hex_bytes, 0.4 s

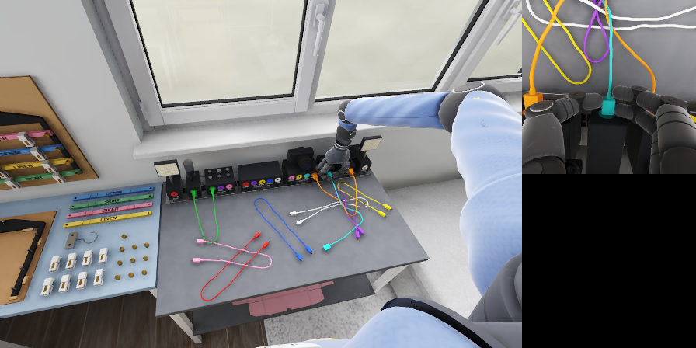R 363 912 798, -3 99 -10, -97 -6 -23, 15, tips 0 -21 158, 15 14 159, -15 19 159. Base. Head -16 49. Camera 960, 3 75 66, 100 -3 0

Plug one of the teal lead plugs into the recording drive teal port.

8DD81178B800800800C788007DF80780083880980084D80C800800800800800
